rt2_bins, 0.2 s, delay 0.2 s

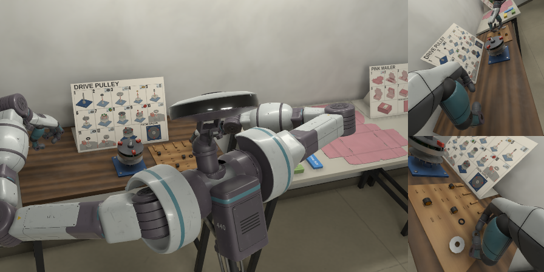R 580 -417 12, 0 7 -100, 97 26 1, 6, tips 24 37 133, 27 74 135, 9 54 89. L 784 217 151, -1 0 -100, -22 98 0, 17, tips 25 -32 134, 26 -84 135, 9 -55 93. Camera -622 759 1326, 58 -57 -59, -62 -77 13

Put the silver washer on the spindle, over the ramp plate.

0 135 153 142 128 128 128 255 128 128 128 128 128 128 128 128 128 128 128 128 128 128 128 218 128 128 128 128 128 128 128 128 128
